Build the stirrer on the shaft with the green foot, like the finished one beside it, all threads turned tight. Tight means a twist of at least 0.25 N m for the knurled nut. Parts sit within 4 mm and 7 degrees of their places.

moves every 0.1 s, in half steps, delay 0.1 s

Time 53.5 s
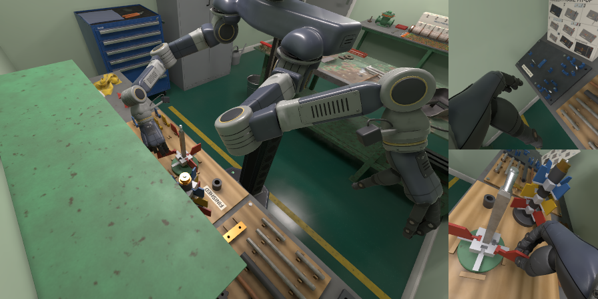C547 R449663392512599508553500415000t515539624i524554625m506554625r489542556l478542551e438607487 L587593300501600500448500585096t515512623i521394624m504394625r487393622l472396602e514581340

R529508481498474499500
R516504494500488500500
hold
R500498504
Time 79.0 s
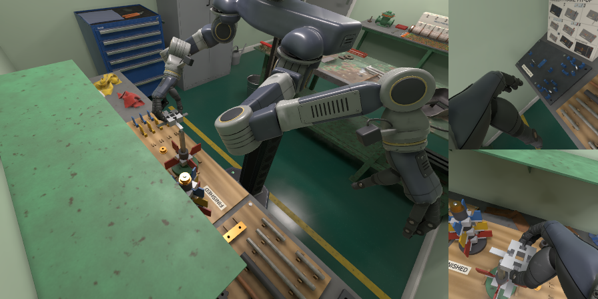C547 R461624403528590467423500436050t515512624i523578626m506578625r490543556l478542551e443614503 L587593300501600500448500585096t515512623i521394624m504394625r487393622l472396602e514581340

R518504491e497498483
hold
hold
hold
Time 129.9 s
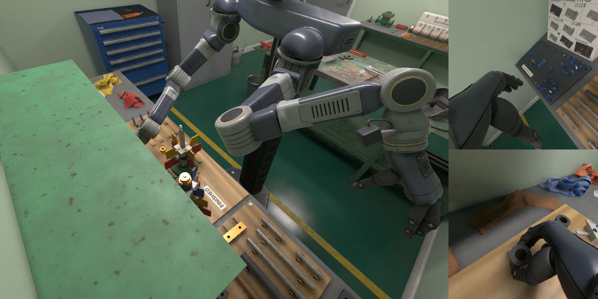C547 R400689390487591460405500531037t515519625i524571626m506571626r490540566l478539560e455627477 L587593300500600500448500585096t515512623i521394624m504394625r487393622l472396602e514581340

Rt500508499i500494499m500497499r500500499l501500499
Rt501515497i499491498m500495497r500500497l501500497
Rt501519496i499491498m500492497
Ri499491498r500500497l501500497
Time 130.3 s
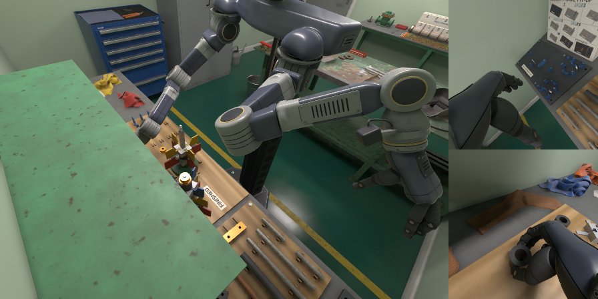C547 R400689390487591460405500531035t515519625i524570626m506569626r490540565l479539559e455627477 L587593300500600500448500585096t515512623i521394624m504394625r487393622l472396602e514581340

R502492505t501518496i499490498m500491498r500500497l501500497
R503484504
R508464502500492500500m500491497r500500497l500500498
R515442501498482499500r500501497l500500498
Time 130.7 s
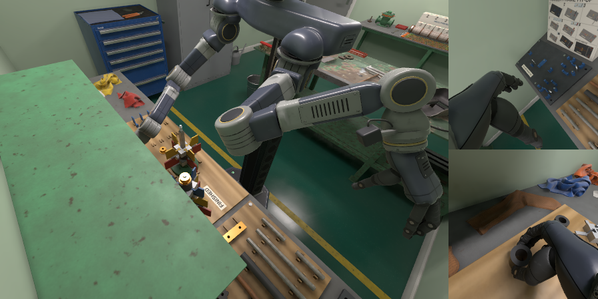C547 R400688390487591460405500531033t515521624i524569626m506569626r490540561l479539555e454627477 L587593300501600500448500585096t515512623i521394624m504394625r487393622l472396602e514581340

R530422502498466499500
R546414502501454498500r500501498l500501498e483492556
R555412502501446498500e479484557
R557414501500444500500e479478552
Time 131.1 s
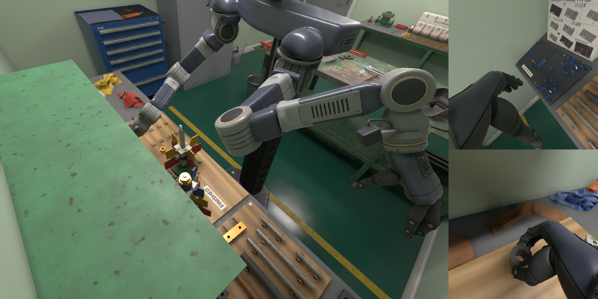C547 R407673390497591458400501508033t515521624i524569626m506569625r490541558l479540553e452626487 L587593300500600500448500585096t515512623i521394624m504394625r487393622l472396602e514581340

R561416503500442500500t502518496r499501499l500501499e479474548
R564416507498442499500e476468544
R567416508498444499500e474462540
R570416512500444500500r500501499l500501499e473458533
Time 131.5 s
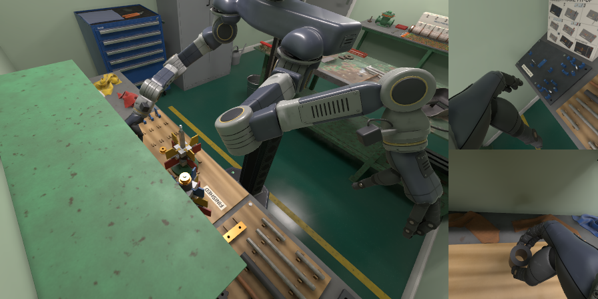C547 R420655391515591461406501467033t515521624i524569626m506569625r490542557l478541551e448621498 L587593300500600500448500585096t515512623i521394624m504394625r487393622l472396602e514581340

R572418513500444500500e473456527
R573418514498444499500e472454520
R574416512498446499500e474454512
R574414512497446501500e475456501
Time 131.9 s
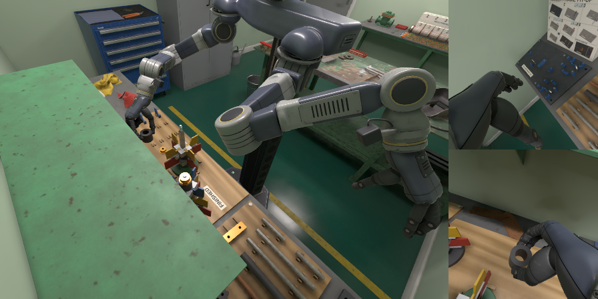C547 R436638394529591470427500431033t515521624i524569626m506569625r490542556l478542551e442612504 L587593300500600500448500585096t515512623i521394624m504394625r487393622l472396602e514581340

R579422512498444499500e478460491
R581434511499440497500e482468482
R581460511501440498500e487480476
R577490511501444498500e494498475
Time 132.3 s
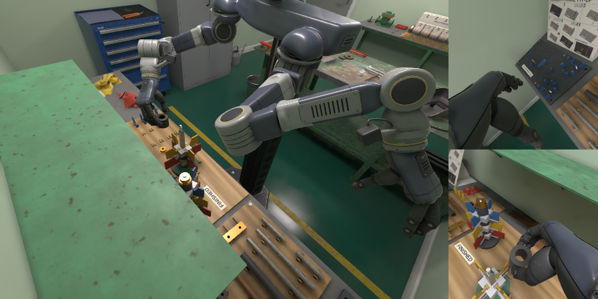C547 R453622397538591483462499408033t515521624i524569626m506569625r490542556l478542551e438604503 L587593300501600500448500585096t515512623i521394624m504394625r487393622l472396602e514581340

R558508508501458498500e499508479
R535514506501474498500e503510486
R516510503500486500500e503508495
R505502503498496499500t503519496r500501500e501502498
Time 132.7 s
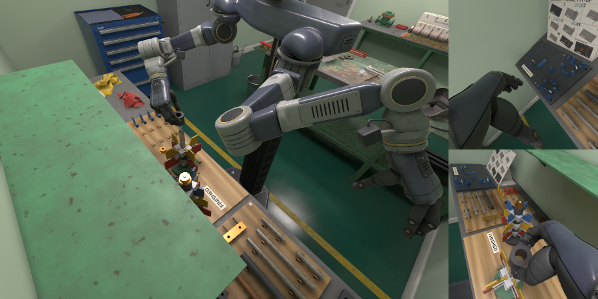C547 R465622399542591497493500400033t515521624i524569626m506569625r490542556l478542551e437605499 L587593300500600500448500585096t515512623i521394624m504394625r487393622l472396602e514581340

hold
hold
R500502500502500501500
R501508498503500504500
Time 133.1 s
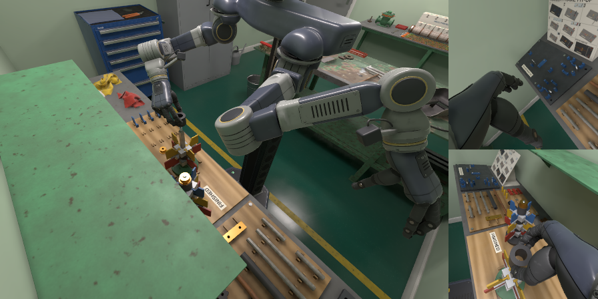C547 R466623399542591498495500400033t516521624i524569626m506569625r490543556l478542551e437605499 L587593300500600500448500585096t515512623i521394624m504394625r487393622l472396602e514581340

R503516499503500504500
R502524501
R501530503
R500534504
